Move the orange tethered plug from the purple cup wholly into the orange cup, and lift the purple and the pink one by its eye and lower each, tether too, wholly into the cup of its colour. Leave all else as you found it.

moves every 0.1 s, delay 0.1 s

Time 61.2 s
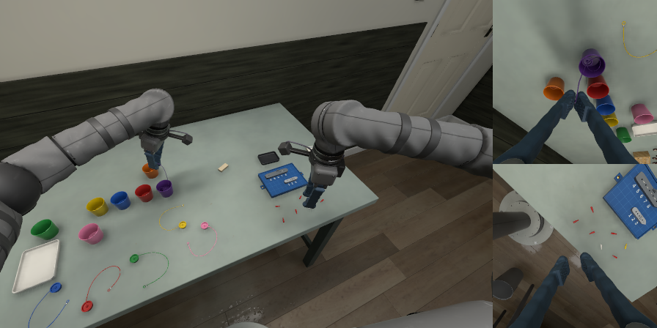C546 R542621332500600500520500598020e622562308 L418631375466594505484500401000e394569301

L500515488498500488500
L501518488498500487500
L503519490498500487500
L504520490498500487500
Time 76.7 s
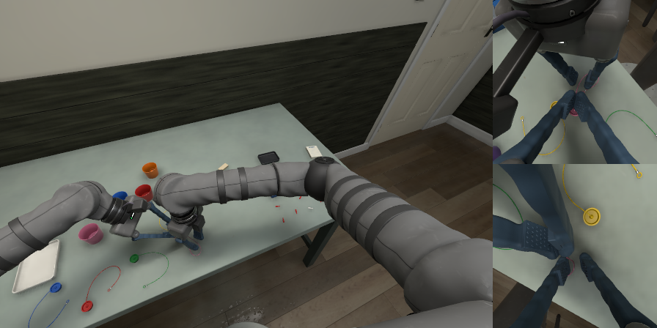C546 R459658318500600500534500594018e542590326 L447647321564576507481525405000e360593246

hold
hold
hold
L500502500
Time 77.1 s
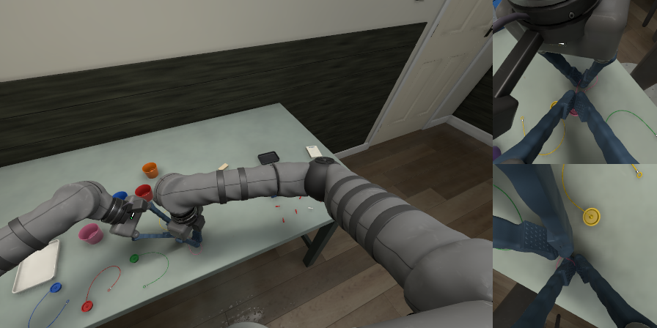C546 R459658318500600500534500594000e542590326 L447647321564576507481525405000e360593246

L498510500
L496518500500500500512
L496517499
hold
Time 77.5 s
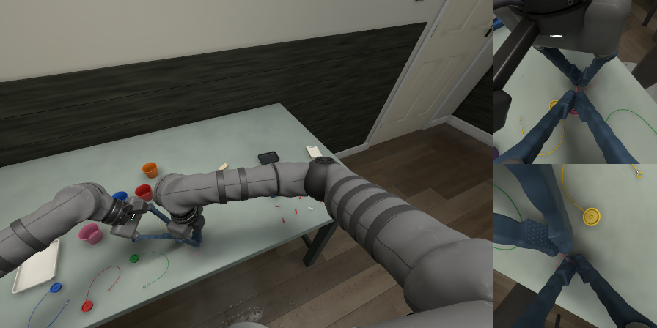C546 R459658318500600500534500594000e542590326 L446649321564576507481525405000e360594245

hold
R500498500 L499500500500499501520
R499491500500502501500 L492496497499496501500
R498484499500505501500 L484492492498492500500
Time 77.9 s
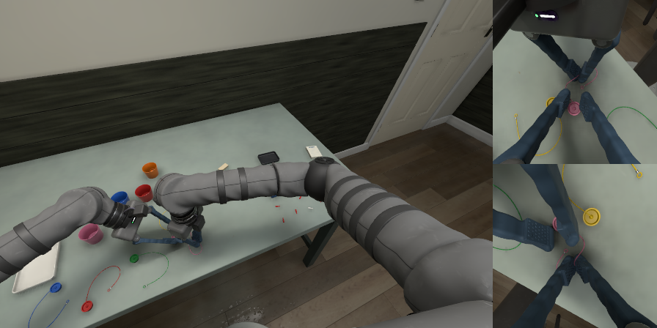C546 R459658318500600500534500594000e542589326 L445652321564576508481525405032e360594244

R497481499500512503500 L475490482495480500500
R496482498499518504500e505493504 L470491471492468499500
R495485499498523505500 L471496461490459498500
R494486498497525506500 L475500457490455495500
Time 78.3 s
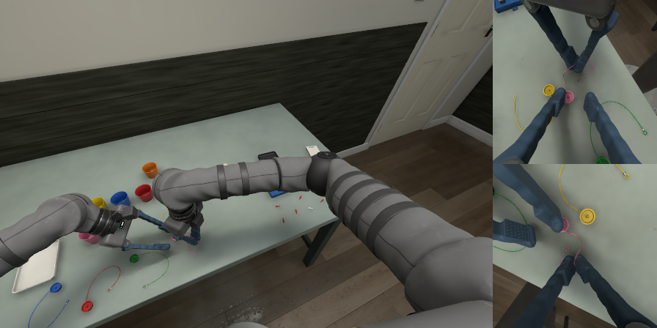C546 R458652318496600500547502588000e544586327 L437649315561577518505519402032e353584230

R494487498497526506500 L483505461491455492500
R494486498496526506500 L489507467492457489500
R493486498496525505500 L496506479494465489500
R491486498495525505500 L500504489496473490500
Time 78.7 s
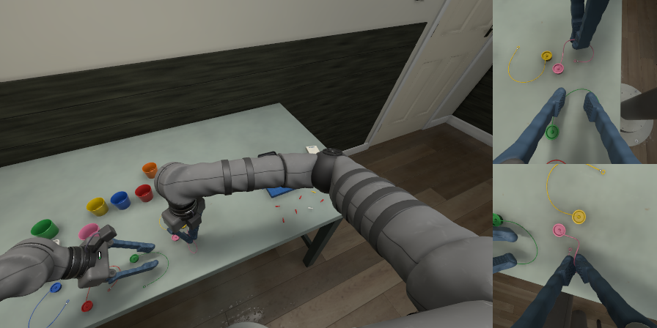C546 R456648318490599499568508573000e546585328 L432650303553576537549509413032e349571218

R490486498495525505500 L502502496498484494500
R490486497495525506500e504499501 L501501499499492497500
R490486497494525506500e503500501
R489486496494525506500e503500500
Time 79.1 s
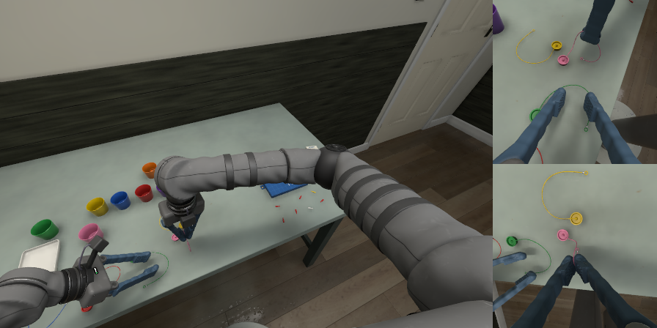C546 R453644317484599497585516550000e547583329 L432651300549573547569501427032e348569214

R488486497493525505500e501497501
R487485496493524505500e500496501
R487485496493524505500e499496501
R486485496492524505500e498497501
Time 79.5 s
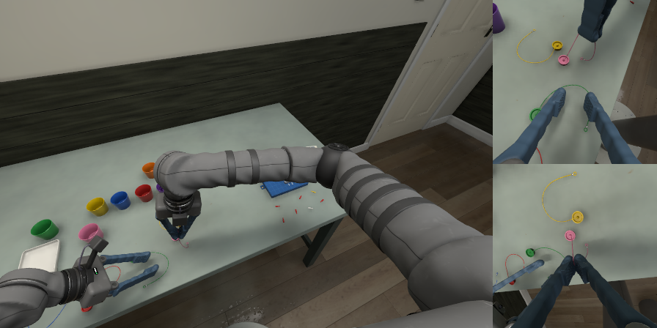C546 R449639316477597496594524523000e547583329 L432651300549573547569501428032e348568214

R485485496492524505500e497497501
R485485496492524505500e497497501
R486486496492521505500e497498500
R488489497493517504500
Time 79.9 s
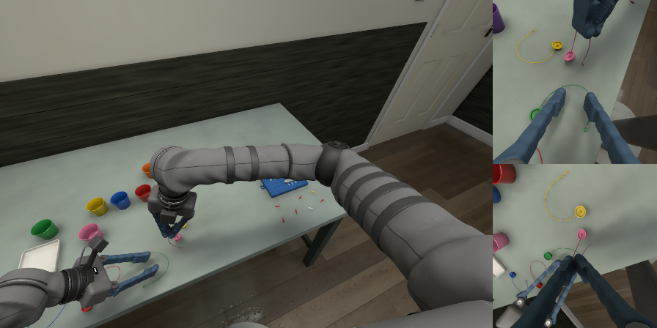C546 R444633314469595495595530490000e546581330 L432652300549573547569501427032e348569214

R492493498495511502500
R496497499498506501500
hold
hold
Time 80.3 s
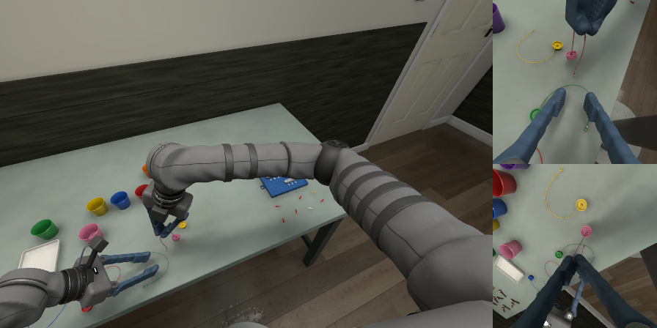C546 R441631313466594494592532477000e545581330 L432652300549573547569501427032e348569214

R500500500
hold
hold
hold
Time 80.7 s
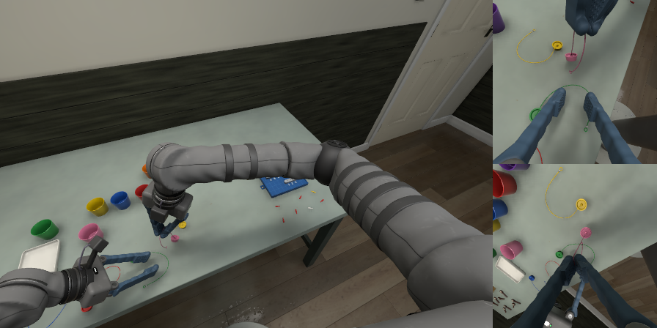C546 R441631313466594494592532477000e546581330 L432651300549573547569501427032e348569214

hold
hold
hold
hold
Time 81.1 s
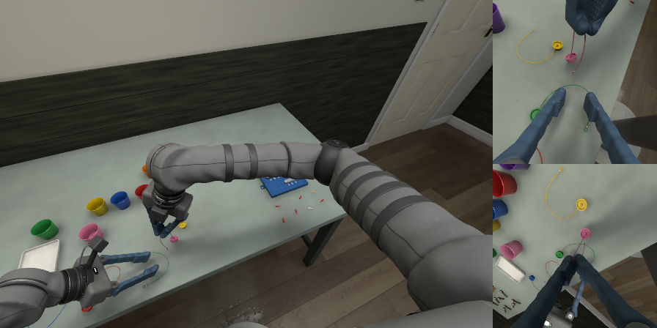C546 R441631313466594494592532477000e546581330 L432652300549573547569501427032e348569214

hold
hold
hold
hold
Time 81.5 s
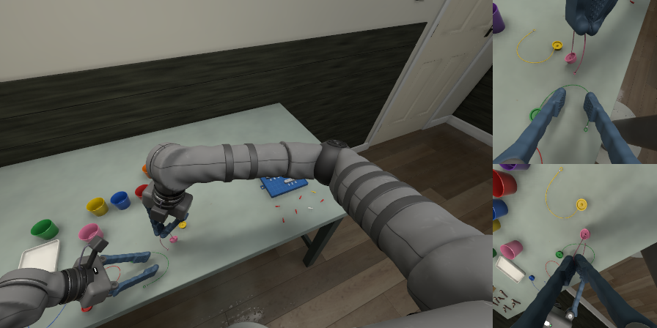C546 R441631313466594494592532477000e546581330 L432652300549573547569501427032e348569214

hold
hold
hold
hold
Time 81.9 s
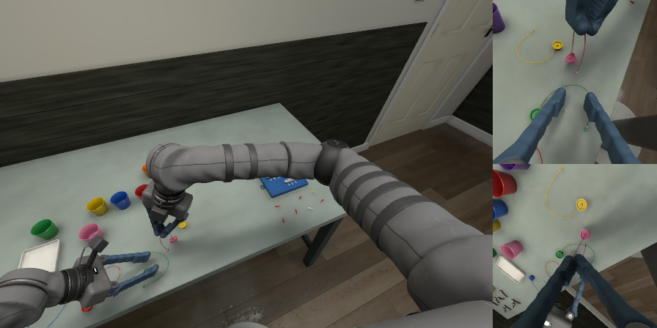C546 R441631313466594494592532477000e546581330 L432652300549573547569501427032e348569214

hold
hold
hold
hold
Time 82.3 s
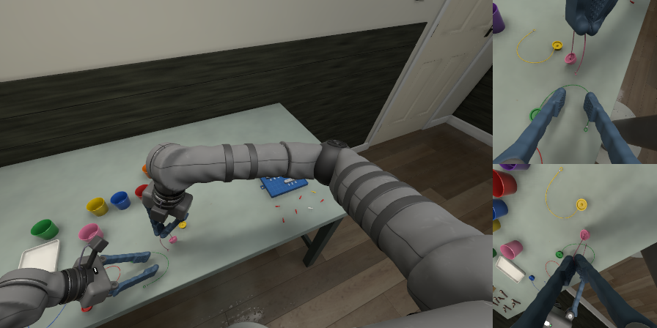C546 R441631313466594494592532477000e546581330 L432652300549573547569501427032e348569214

hold
hold
L505504505500497500482
L511507510499493500500
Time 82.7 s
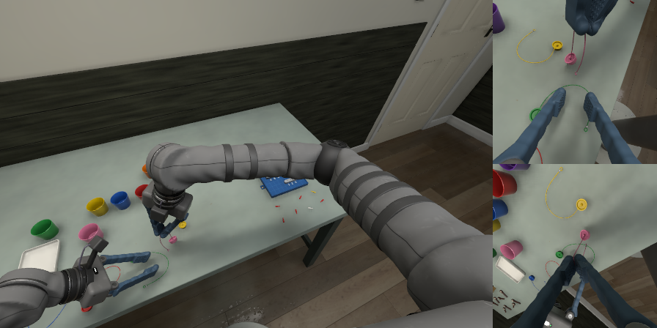C546 R441631313466594494592532477000e546581330 L432652300549573547569501427032e348569214

L517509516499488500500
L518509520500486500500
L518507521501487500500
L515506520501491500500
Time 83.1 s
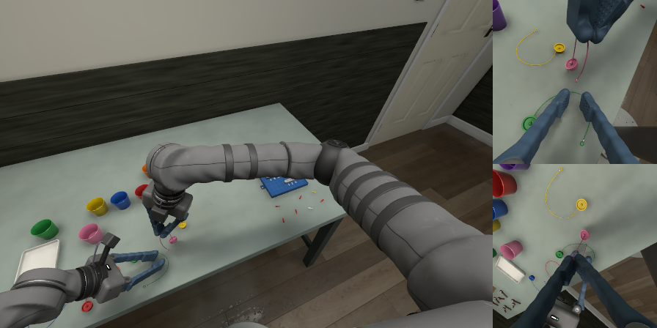C546 R441631313466594494592532477000e546581330 L436654305544574551576500435014e351580215

L512504516
L508503512500498500500
hold
hold
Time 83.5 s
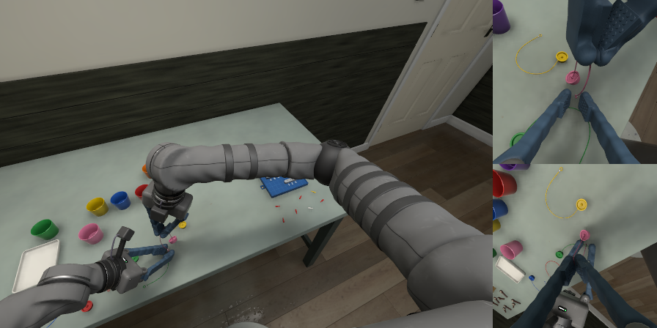C546 R441631313466594494592532477000e546581330 L441656311540573555581500441014e356592217

hold
hold
L500500500500500500486
hold
hold
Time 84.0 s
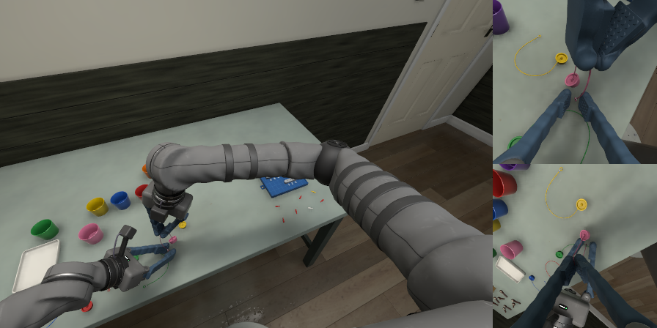C546 R441631313466594494592532477000e546581330 L441656311540573555581500441014e356592217

hold
hold
hold
hold
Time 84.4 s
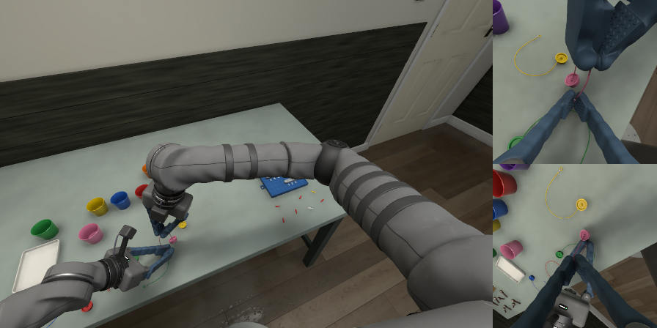C546 R441631313466594494592532477000e546581330 L441656311540573555581500441000e356592217

hold
hold
hold
R507502506
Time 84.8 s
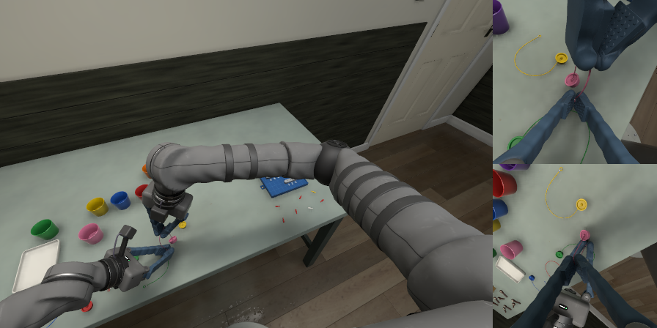C546 R441631313466594494592532477000e546581330 L441656311540573555581500441000e356592217

R513505511
R519510516
R519515516
R516518514
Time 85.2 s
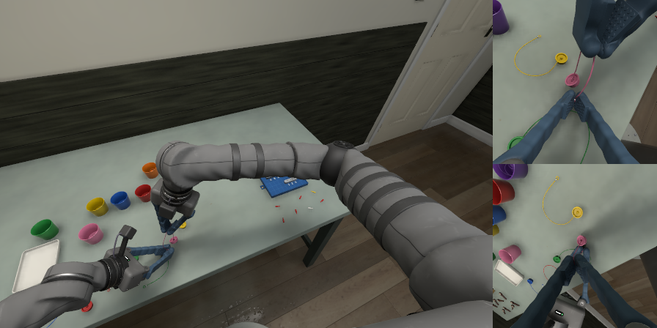C546 R445633317466594494592532477000e549582330 L441656311540573555581500441000e356592217

R513520511500500500516
R508515507
hold
hold
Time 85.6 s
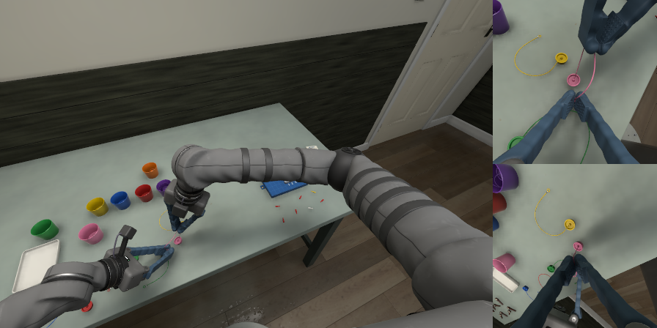C546 R450639320466594494592532477000e555585329 L441656311540573555581500441000e356592217

hold
hold
R502499501500500500504 L501498501
R507492505 L501491502497500502500
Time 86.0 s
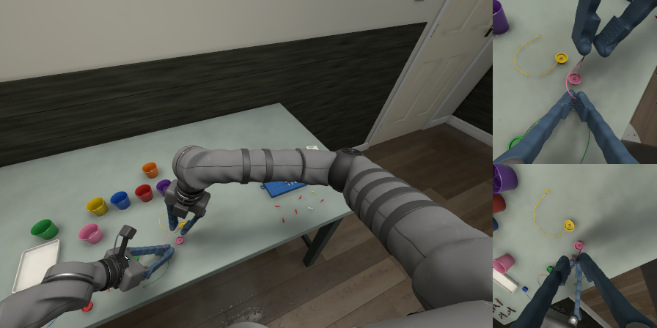C546 R450639320466594494592532477020e555586329 L441656311540573555581500441000e356592217

R514485509501498499500 L503483504494500505500
R522482513505487498500e514487505 L505474508487501511500
R527483513509475496500e513485505 L508469510481502516500
R534485514512464494500e516484505 L510463513477504519500
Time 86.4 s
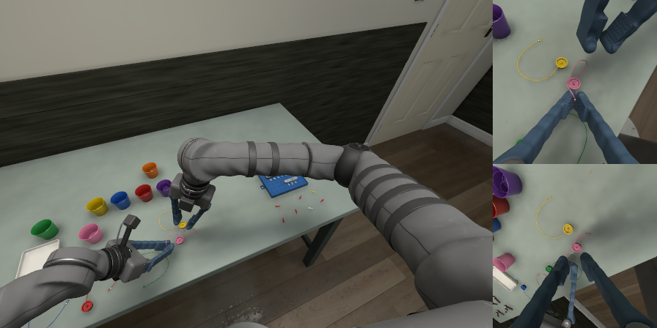C546 R456634324468595495594531489020e559582330 L442649313533582546581500441000e358595228

R545486516514456492500e522481505 L511459514475505520500e529506606
R556485517514451491500e530481503 L511454516475506520500e533487613
R566486517513450490500e540483500 L511450516475506520500e534464613
R573487515511452490500 L510447516476506520500
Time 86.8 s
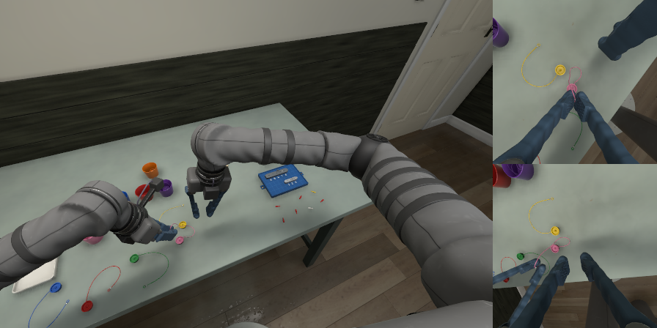C546 R472629329479598496588521542020e569576331 L446635318516597520577500437000e367594262

R579489513509455491500 L507443513480504517500
R584489511507457491500 L505438511486503512500
R588488510506460491500e563488482 L498435506492501507500e508432536
R589488508505463491500e564489476 L490433503e497439515
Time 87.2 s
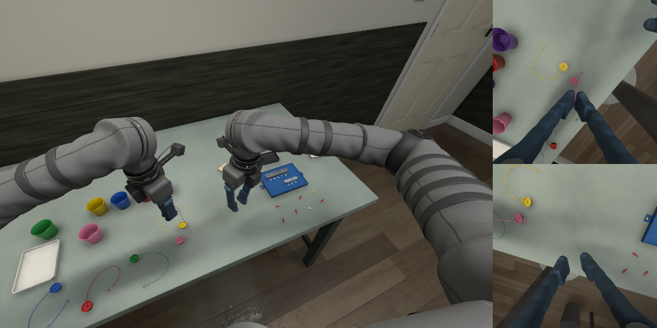C546 R499625333489599499558507581020e588572327 L448616322501600502574501433000e374571285

R584489506503468492500e560491473 L478439500e487450498
R576490504502472493500 L467449499e480460485
R561492502501479494500 L455466498e474476473
R547495501500484495500 L444482498e470490464
